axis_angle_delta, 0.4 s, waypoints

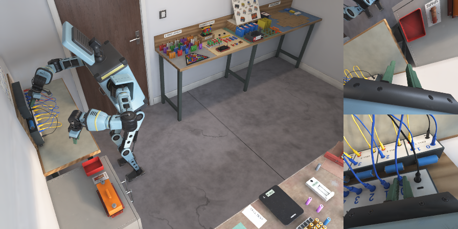R 598 -133 244, 57 0 -82, 0 100 0, 11. L 412 375 231, 20 -16 -97, 61 80 -1, 30. Base. Camera 435 1616 1432, -37 -63 -68, -85 52 -2

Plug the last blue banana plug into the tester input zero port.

right position: 1.6 0.0 0.0; rotation: 0.38 -0.92 -0.02 0.8; gripper: 0.0
left position: 0.1 0.1 -0.1; rotation: -0.07 0.74 0.67 0.2
base: 0.0 0.0 0.0
